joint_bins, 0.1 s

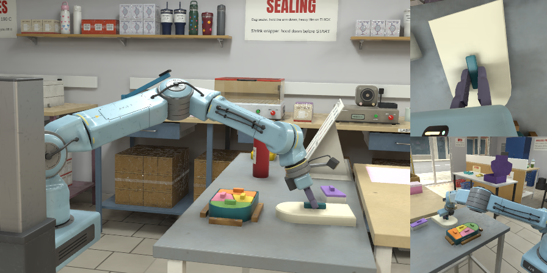R joints 37 71 -64 76 62 55 138, 322 -657 41, 6 -44 -89, -99 -13 0, 15. Torso joints 521. Camera -1033 -682 410, 96 23 -15, 24 -97 2

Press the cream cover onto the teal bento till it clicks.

128 128 128 128 128 128 128 0 128
